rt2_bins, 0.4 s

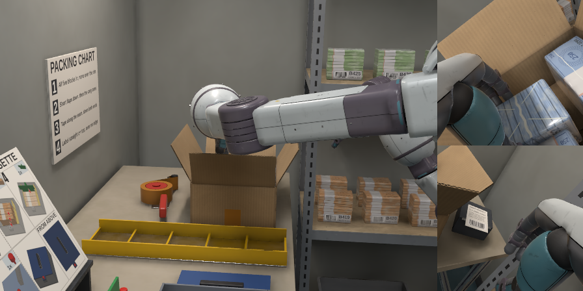R 439 -553 205, 20 -12 -97, 85 -47 24, 40, tips 21 28 153, 30 88 155, 6 88 154. L 746 -328 142, 0 0 -100, -26 97 0, 72, tips 22 -10 154, 30 -103 155, 6 -103 155. Base. Camera 106 1297 660, 36 -90 -25, -93 -37 1

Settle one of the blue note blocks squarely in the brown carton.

0 128 128 128 128 128 128 169 128 128 128 128 128 128 128 128 128 132 113 133 128 128 128 132 127 127 128 128 128 128 127 128 127 128 128 128
